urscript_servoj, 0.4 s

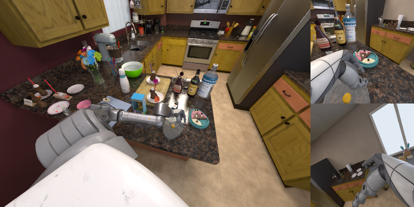R joints 15 100 48 132 -112 100 -52, 442 -394 667, 89 20 -42, 27 -95 13, 104, tips 9 -10 133, 25 112 135, 7 113 135, -11 113 131. L joints 12 53 -44 123 17 -47 88, 543 193 91, 8 -56 -83, -99 -16 1, 9, tips 16 -32 135, 17 -69 135, 7 -47 80, -11 -43 71. Torso joints 915. Base. Head 43 45. Camera 112 55 700, 51 48 -71, 69 -73 0
servoj([0.2600, 1.7372, 0.8295, 2.3065, -1.9578, 1.7490, -0.9073]) # right
rq_move(0) # right
set_thumb([0.009, -0.010, 0.133]) # right
set_index([0.025, 0.112, 0.135]) # right
set_middle([0.007, 0.113, 0.135]) # right
set_ring([-0.011, 0.113, 0.131]) # right
servoj([0.2067, 0.9301, -0.7717, 2.1512, 0.2906, -0.8276, 1.5358]) # left
rq_move(232) # left
set_thumb([0.016, -0.032, 0.135]) # left
set_index([0.017, -0.069, 0.135]) # left
set_middle([0.007, -0.047, 0.080]) # left
set_ring([-0.011, -0.043, 0.071]) # left
set_torso([0.915])
set_base([0.000, 0.000, 0.0000])
set_head([0.7575, 0.7922])

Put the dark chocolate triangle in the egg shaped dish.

servoj([0.2594, 1.7403, 0.8268, 2.3043, -1.9583, 1.7465, -0.9061]) # right
servoj([-0.1237, 1.0808, -0.6322, 2.2919, 0.1970, -0.6570, 1.5753]) # left
rq_move(233) # left
set_thumb([0.015, -0.033, 0.134]) # left
set_index([0.017, -0.068, 0.135]) # left
set_ring([-0.011, -0.043, 0.070]) # left
set_base([0.000, 0.000, -0.0003])
set_head([0.7564, 0.7921])
